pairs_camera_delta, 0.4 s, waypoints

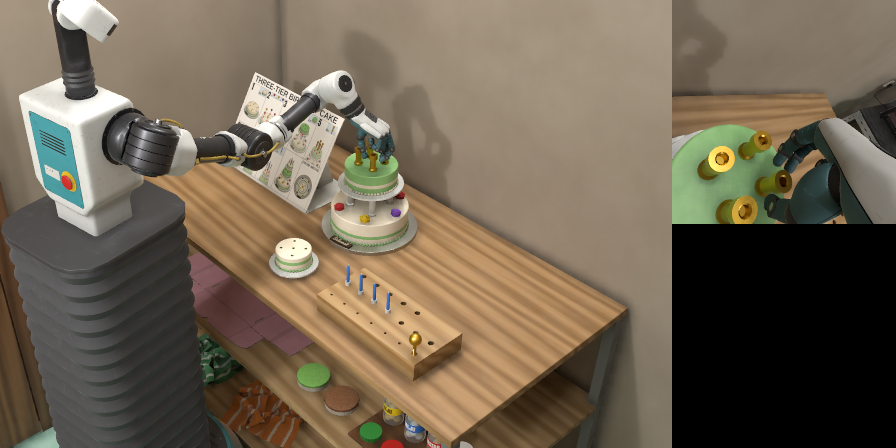R 102 -185 2351, -3 84 53, 99 10 -10, 30, tips 15 23 124, 24 68 125, 6 69 125, -10 41 62, -22 40 56. Base. Camera 1443, 0 -82 -57

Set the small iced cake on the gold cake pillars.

position x=-4 y=-21 z=-18 rotation rx=+0.0 ry=-2.1 rz=-1.3 grip=+58 thumb thumb_x=+0 thumb_y=-32 thumb_z=+0 index index_x=+0 index_y=+34 index_z=+1 middle middle_x=+0 middle_y=+34 middle_z=+0 ring ring_x=+0 ring_y=-1 ring_z=+4 little little_x=+1 little_y=-1 little_z=+4 | base forward=+0 left=+0 turn_left=+0.0
